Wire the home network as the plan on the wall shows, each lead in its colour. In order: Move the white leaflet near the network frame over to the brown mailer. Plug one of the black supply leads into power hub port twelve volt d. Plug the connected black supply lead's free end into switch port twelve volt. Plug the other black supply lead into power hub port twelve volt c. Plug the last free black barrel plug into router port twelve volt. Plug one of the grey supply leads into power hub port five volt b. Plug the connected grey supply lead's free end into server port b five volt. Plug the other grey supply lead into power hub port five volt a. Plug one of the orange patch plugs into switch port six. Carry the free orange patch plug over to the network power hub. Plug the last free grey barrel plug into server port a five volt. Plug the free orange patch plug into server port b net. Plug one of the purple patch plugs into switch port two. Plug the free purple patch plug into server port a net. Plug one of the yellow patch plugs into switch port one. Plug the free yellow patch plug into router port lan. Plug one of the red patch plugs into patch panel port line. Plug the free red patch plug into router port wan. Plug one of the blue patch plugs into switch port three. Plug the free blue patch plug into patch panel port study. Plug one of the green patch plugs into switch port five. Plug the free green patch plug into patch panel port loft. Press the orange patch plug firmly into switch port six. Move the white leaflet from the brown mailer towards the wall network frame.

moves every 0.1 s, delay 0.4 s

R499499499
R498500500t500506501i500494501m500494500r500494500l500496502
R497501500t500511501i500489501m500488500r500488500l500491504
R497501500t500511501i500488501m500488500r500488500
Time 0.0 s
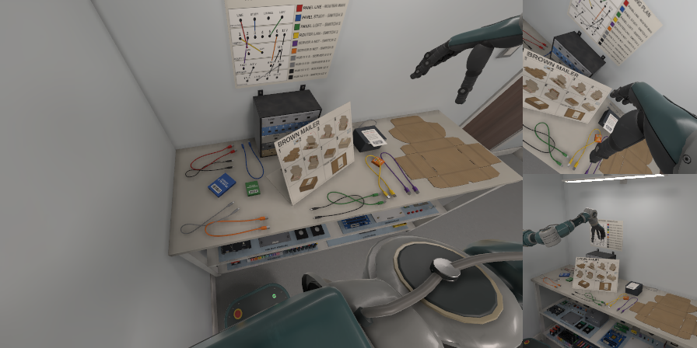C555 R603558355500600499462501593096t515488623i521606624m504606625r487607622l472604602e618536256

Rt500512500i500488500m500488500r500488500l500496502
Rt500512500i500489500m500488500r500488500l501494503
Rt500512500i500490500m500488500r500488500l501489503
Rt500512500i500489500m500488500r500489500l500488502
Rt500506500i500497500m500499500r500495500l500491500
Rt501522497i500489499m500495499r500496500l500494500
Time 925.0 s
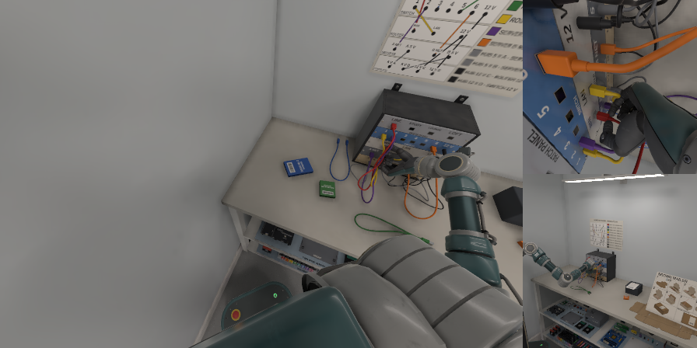C555 R610627365452509587512599496002t518532606i519555608m506543574r490540566l479539559e600607247

R500499507m500500497r500500497
R500500508t504526482i506477481m500500497r500500497l501500498
R501501508500501500500m500500497r500500497l500500498
R502500508499501500500
R503500509t505526482i506476481m500500497r500500497l500500498
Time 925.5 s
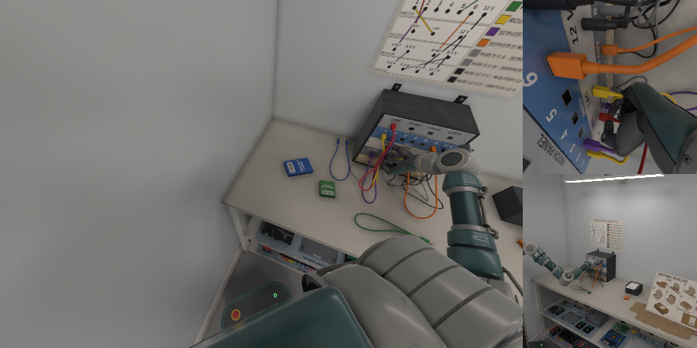C555 R611627367452512587510599492000t517534607i519554608m507543571r490540563l479539557e601605250

R503499507
Rt506527481i506476480m500500497r499501498l500501498
R500499506500500500500
R499500507
R499500505503499499500m500501499r500501499l500501499
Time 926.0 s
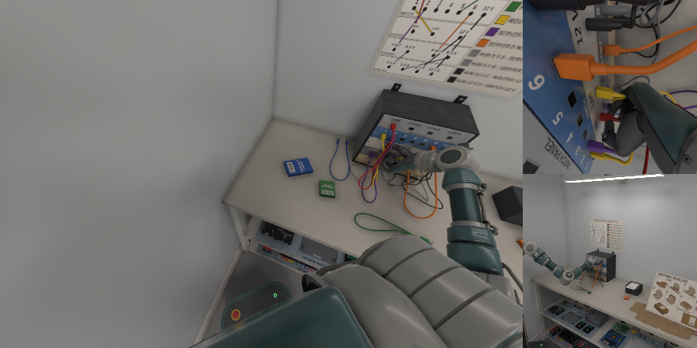C555 R612627368453513587509599491000t516534607i519554608m507543567r491540559l479539554e602605252

R498501502506499498500
R497501500507499498500
R497500498505499498500m500501500r500501500l500501499
R497500498t504521487i504483487m500500502r500500501l500500501
Rt502508495i501498495m500500506r500499506l501497503
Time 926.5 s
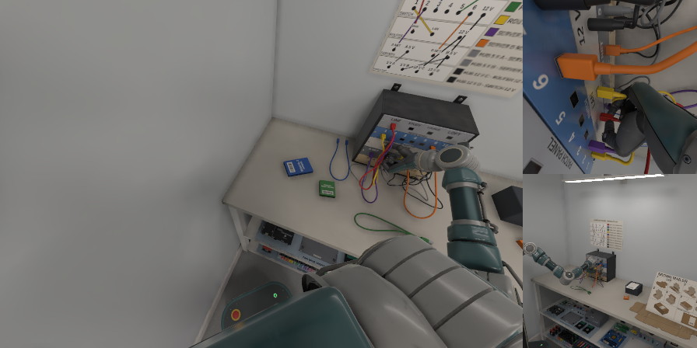C555 R612627369452512587510599491000t516534607i519554609m507544564r490541557l478541552e602605253

R497500499501500500500t500498499i499509499m500499510l501498507
Rt500496500i499510500
Rt499495500i498510501m499500505r500500502l500500504
Rt500497500i499508501r500500502
Ri499506501m500500501r500500502
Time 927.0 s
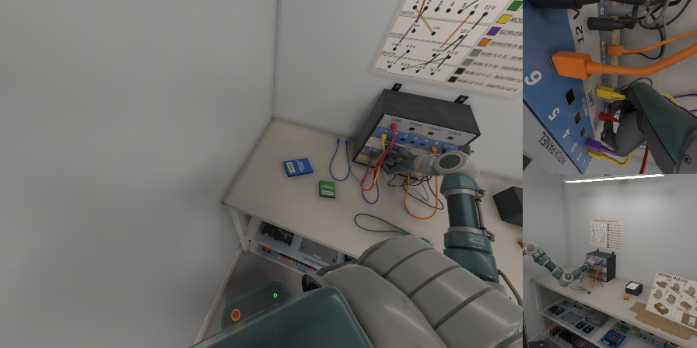C555 R611627367452508587513599498000t518534607i519554608m507544566r490541559l478540553e599607249

R498501499i499505501r500500502l500500501
R500501493r500500503
R502501486i499504502
R503500479i499503502
R503498478e499500483
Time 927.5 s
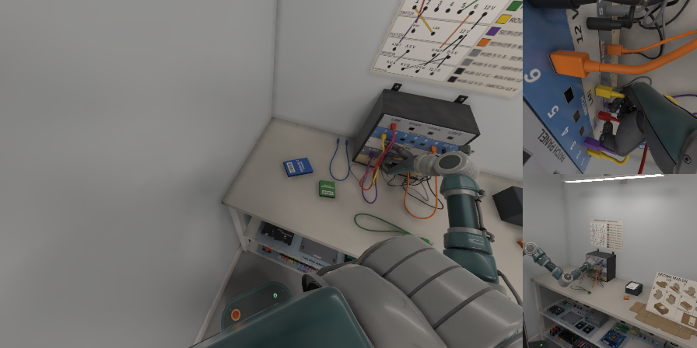C555 R611626367452508587513599498008t518530606i518563607m506544574r490540564l479539559e599607249

R502499485t500501500i500499500r500500499
Ri501497499
Ri501496499
hold
hold
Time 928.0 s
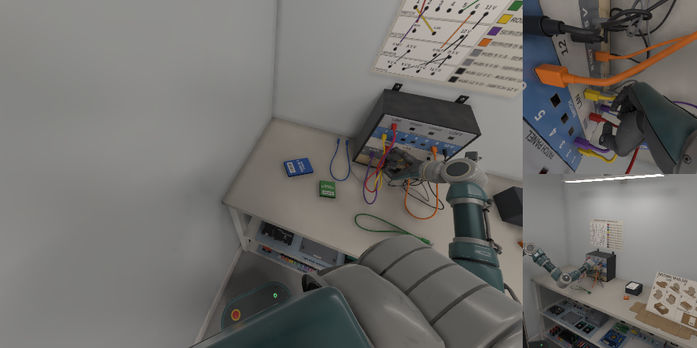C555 R612626360452508587513599498011t518530607i517568609m506544574r490540567l478539560e599608242

R499499498t500498500i500501500
R501497494
R503496488
R505494483
R506493479
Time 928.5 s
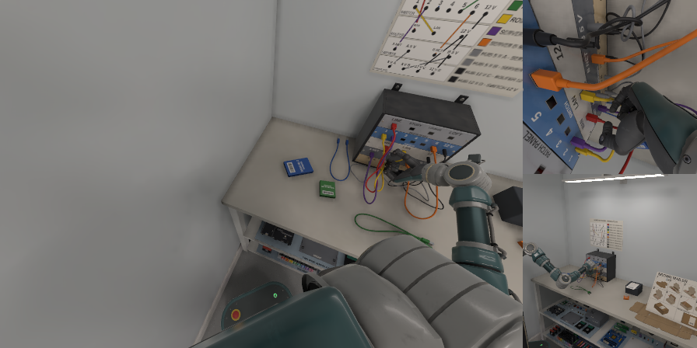C555 R613626359452507587513599499008t518531607i518564608m506544574r490540566l478539560e598608241

R505485479
R503478480
R500469482
R498464484
R497461485
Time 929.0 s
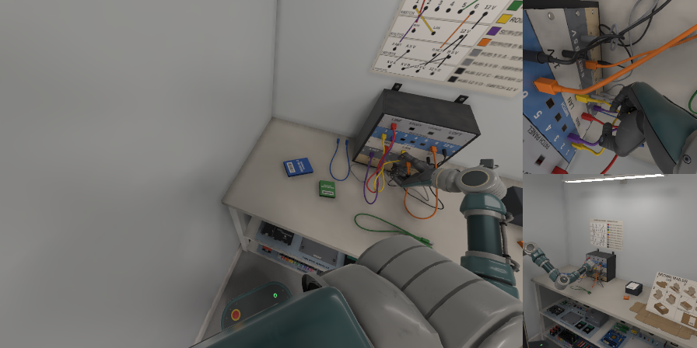C555 R615624351452507587513599499011t518529606i518565608m506544574r490540566l478539560e598607236

R496460486
R491458487
R485457488e508487495
R477457491e508488496
R470460494501500500500e506491499
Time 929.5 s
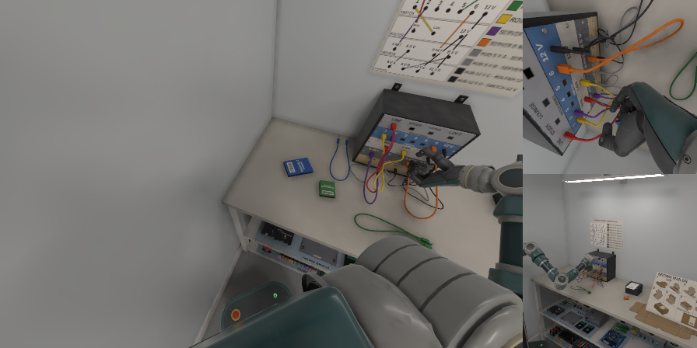C555 R615607343452508587513599498011t518529606i518565608m506544574r490540566l478539560e600603230

R466472501504500497500
R465485507508500493500
R467499512512500490500
R468506515514500488500
R468512518515500487500
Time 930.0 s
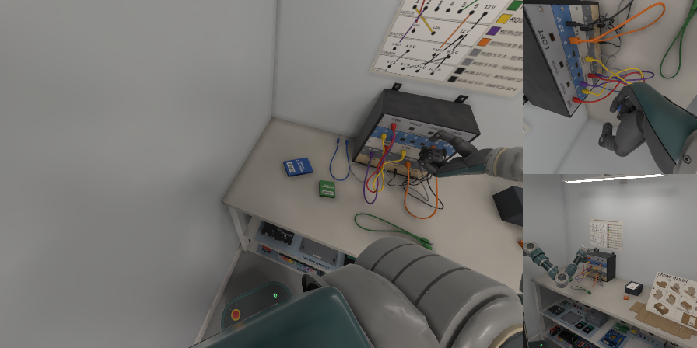C555 R605586338452507588513599499011t518529606i518565608m506544574r490540566l478539560e603598227

R467514520515500487500
R469517522515500487500
R472518523513500486500
R478517521507501485500
R484514518499503484500
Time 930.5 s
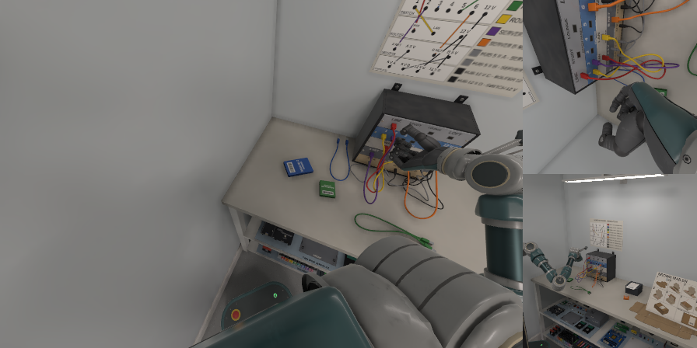C555 R589587345453497588532593520011t518529607i518565608m506544574r490540566l478539560e597605226

R489511516494505484500
R491511515492506483500
R492511516492506483500e509497529
R493512516492506483500e510495530
R494513517492507483500e509494532
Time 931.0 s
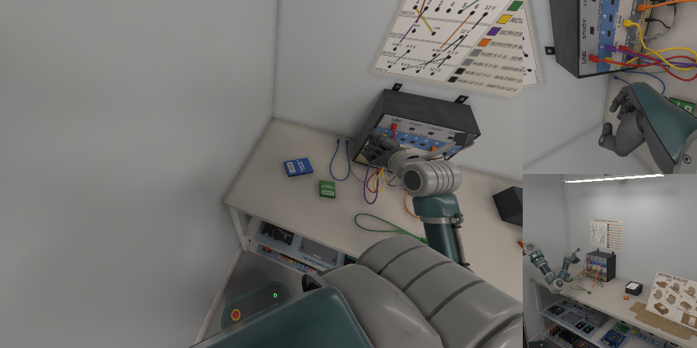C555 R578595356453498589555578530011t518529607i518565608m506544574r490540566l478539560e590614231

R495514517492507483500e500501534
R495514518492506483500e492506535
R495514518491506483500e494503534
R496514518492506483500
R498515518492506483500
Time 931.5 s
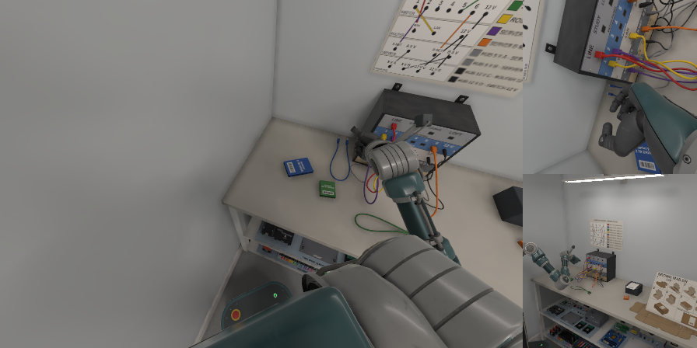C555 R575602364467523591578561513011t518529606i518565608m506544574r490540566l478539560e594613246

R499515517492506483500
R500515518491506484500
R503520523488506488500
R506526529484506492500
R510529532483506494500e485493541
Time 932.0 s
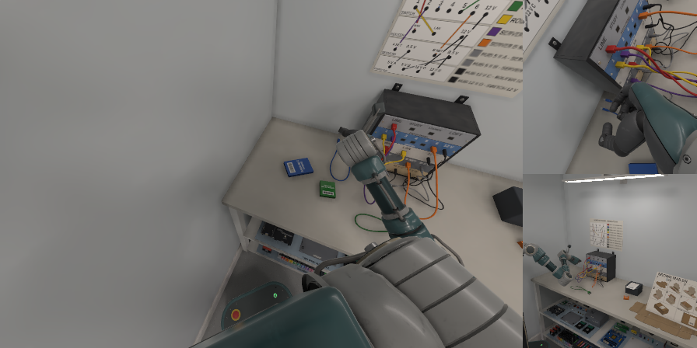C555 R575611374486543589593535497011t518529606i518565608m506544574r490540566l478539560e592613263

R512529531482506495500
R515528530483506495500
R514528529483506495500
R513527524485505495500
R510525519487504496500
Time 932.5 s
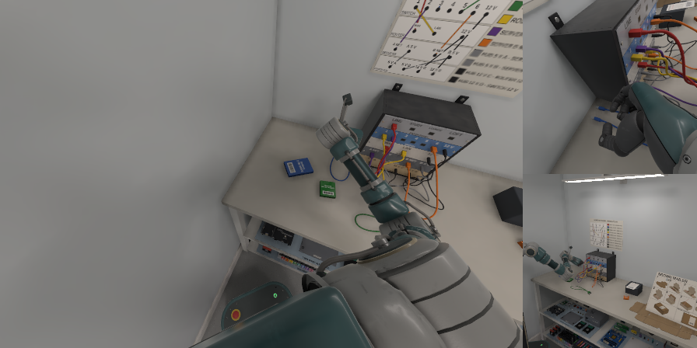C555 R579625387505565576597515481011t518529606i518565608m506544574r490540566l478539560e587611281

R506526511493503498500
R502526505
R501524500
R500518499500500500500
R499510498
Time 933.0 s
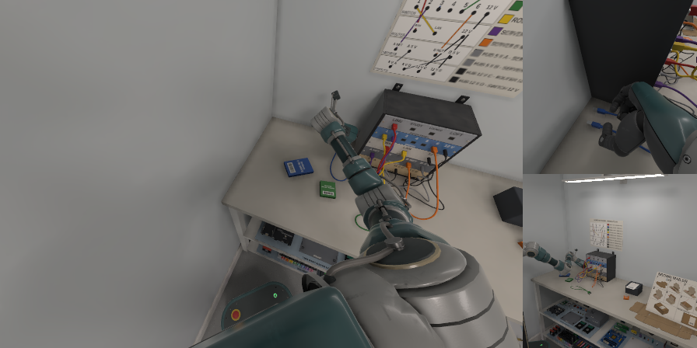C555 R586639400517582555595500470011t518529606i518565608m506544574r490540566l478539560e575607299

R499502499
hold
hold
hold
hold
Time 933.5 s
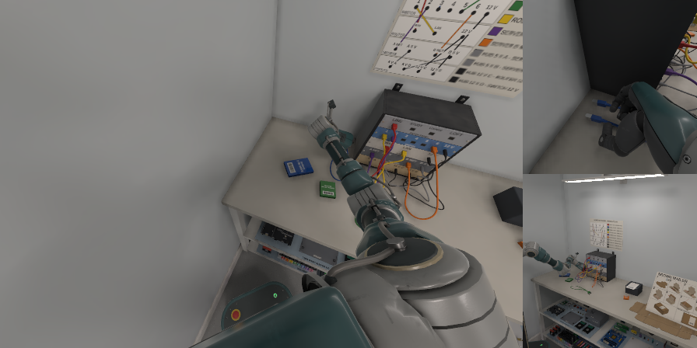C555 R587649400517582554595500469011t518529606i518565608m506544574r490540566l478539560e571609300

R500498498
R500498497
R500498497
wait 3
R502503505500499500500
R505508512500498500500
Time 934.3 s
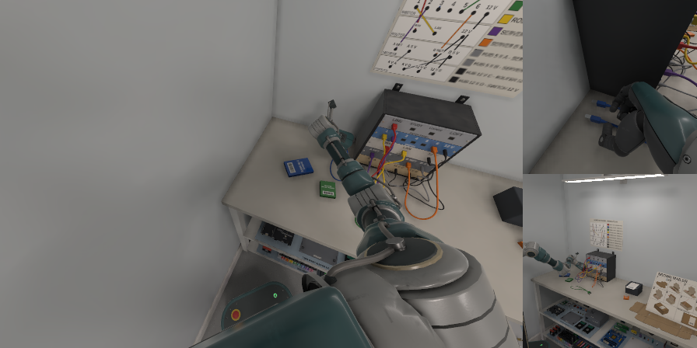C555 R587648400517582554595500469011t518529606i518565608m506544574r490540566l478539560e571609300

R506513516499498500500
R505514515
R501512509500499500500
R499509503
R497507500
R495506500
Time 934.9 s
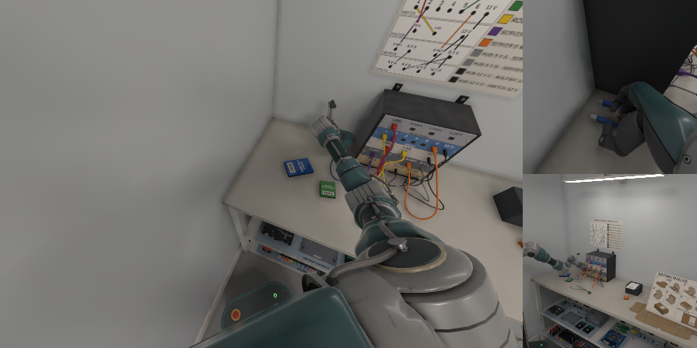C555 R589652405516582554596500471011t518529606i518565608m506544574r490540566l478539560e569607303

R495505499
R497504499i499500500
hold
R499503498r500500501l501500500
hold
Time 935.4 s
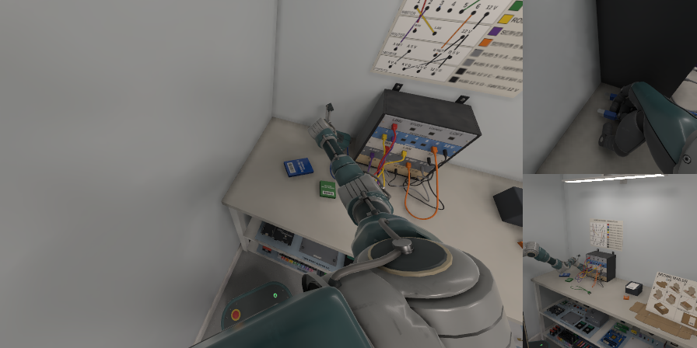C555 R588657408516583554596500472011t518529606i518565608m506544574r490540566l478539560e564606306

hold
R498502499
R496501499t500503500i501497500
Rt500505500i501495500
R497501499i501495500
Rt500503500i500495500
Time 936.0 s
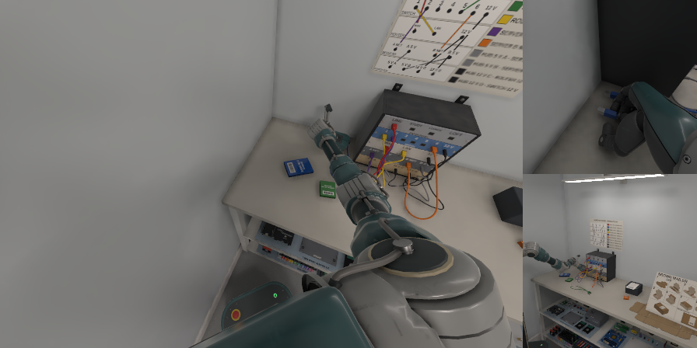C555 R588658408516583554596500472011t518529606i517565608m506544574r490540566l479539559e564606307

Ri500495500
Rt500502500i501494500
Rt500502500i500499500
Rt500502498i501496497
Rt501509494i502489493m500500497r500500497l500500498
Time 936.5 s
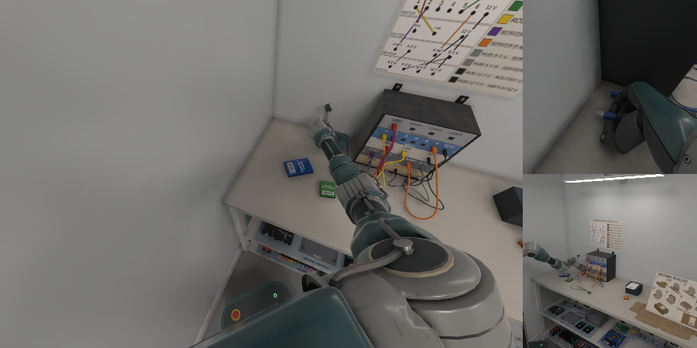C555 R587658408516583554596500472004t518534607i518560608m506544574r490540566l479539560e563606307

Rt502515490i503483489
Rt502517490i504482488m500500497r500500497l500500497
R499495498t502518490m500500497r500500497
R499490498m500500497r500500497l501500498
R499485498t502517490i504483489m500500497r500500497l501501498e507496501
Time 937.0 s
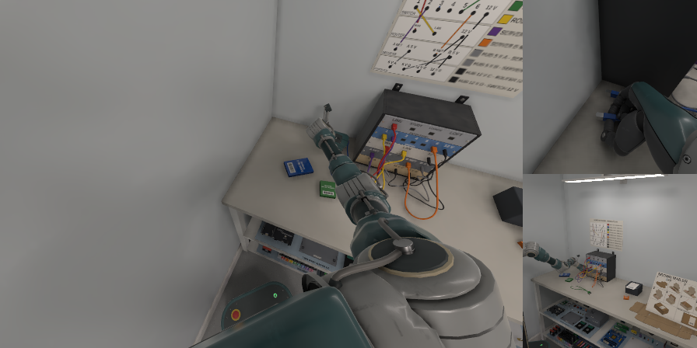C555 R587658408516583554596500472000t518535606i519556608m506544574r490540565l479539559e563606307

R499484498t501512493i503487492m500500497r500500497l500501498
R499485499t501508496i502491495m500500497l500500498
R499488498m500500497r500501497l500500498
Rm500500497l500501498
R500497498
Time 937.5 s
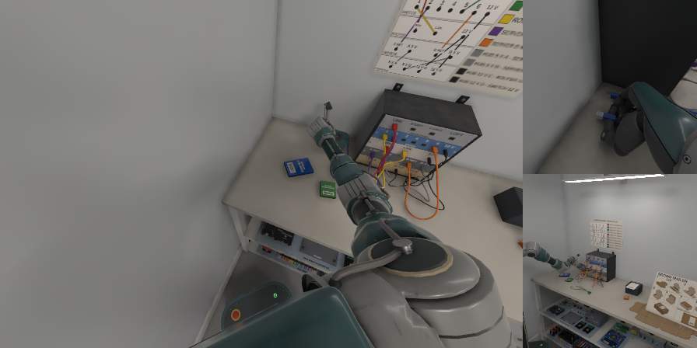C555 R587655408516583554596500472000t518535606i519556608m507544568r490540561l479540555e565606306

hold
R499498499m500501499r499501499l500501499
hold
hold
Rr500502499
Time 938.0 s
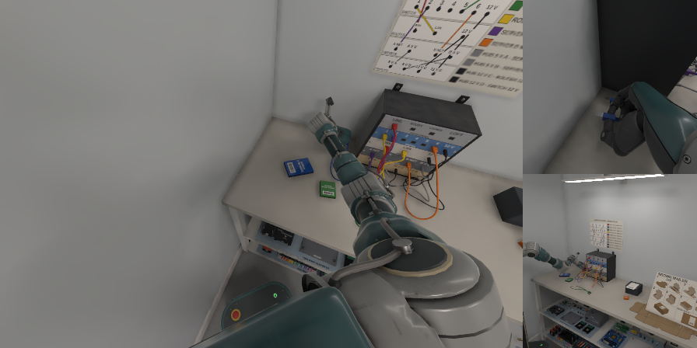C555 R587650408516583554596500472000t518535606i519555609m507544564r491541557l479541552e567605306

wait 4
R496486498500501505500
R493473496500502511500
R491461495500504515500t500510495i501490494
R489457493500504517500
R487454494500504518500t501512494i502488493
R487454494500504518500t502513492i503487491
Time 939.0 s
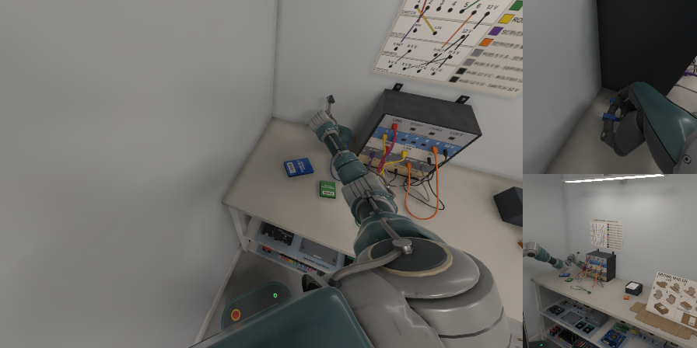C555 R586647408513583554596504471000t518535606i519555609m507545563r490543555l478542551e567605306

R487455495500504517500t502515492i503485490e501486511
R488455495500504517500t502517490i502484488
R488455496500504518500t503519489i504482487
R488454498500503518500
R488455499502501516500t502515491i503486490
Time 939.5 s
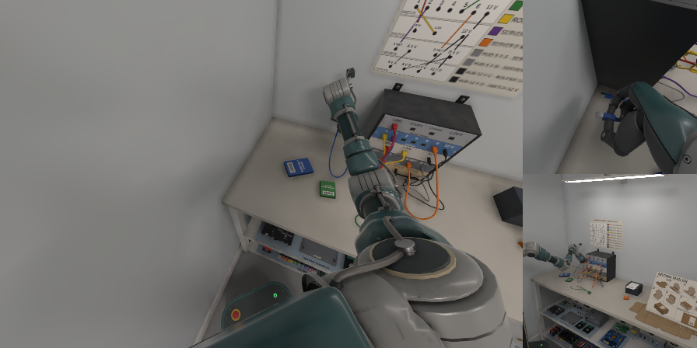C555 R579625405491584554588532465000t518535606i520555609m507545563r490543555l478542551e569601308

R489456500505499514500t501510494i502490493m500501499l500500499
R489456500507497513500t502509495i502491494
R489455502508497512500e499485508
R490455503508497512500
R491456504508497512500
